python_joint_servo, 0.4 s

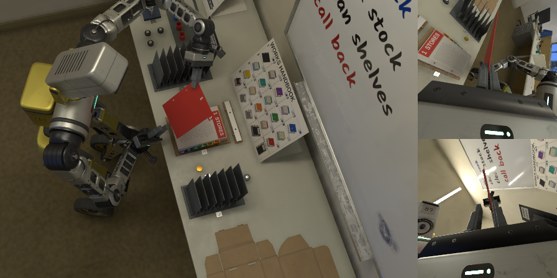R joints 25 13 -98 75 -119 -94 51, 326 31 145, 59 29 76, 59 48 -64, 24. L joints 78 62 -66 103 128 -71 0, 431 151 329, -1 -79 -62, -61 -49 63, 1. Torso joints 397. Base. Camera 501 -643 1916, 1 35 -94, 99 15 6
right.servo_j([0.439, 0.229, -1.710, 1.303, -2.085, -1.640, 0.898])
right.gripper.move(0.024)
left.servo_j([1.363, 1.086, -1.151, 1.802, 2.232, -1.235, -0.003])
left.gripper.move(0.001)
torso.move(0.397)
base.move(0.000, 0.000, 0.000)

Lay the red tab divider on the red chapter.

right.servo_j([0.438, 0.226, -1.709, 1.297, -2.087, -1.644, 0.899])
left.servo_j([1.363, 1.074, -1.150, 1.794, 2.237, -1.230, 0.016])
left.gripper.move(0.000)
